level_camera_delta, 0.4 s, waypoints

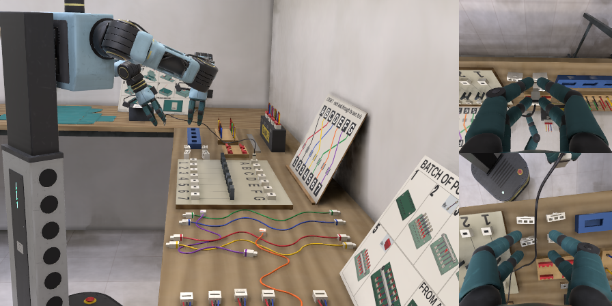R -119 365 2009, -11 99 0, 2 0 100, 40, tips 18 -28 131, 19 28 131, -19 28 131, -19 -28 131. L -261 375 2044, 50 86 4, -9 0 100, 3, tips 19 9 131, 19 -10 131, -19 -13 132, -19 13 132. Base. Camera 509, 1 24 97, 100 -3 0

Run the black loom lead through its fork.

R501501500501500501490t500505500i500495500m500495500r500505500 L500500500500500500501t500500500i500500500m500537475r500463475
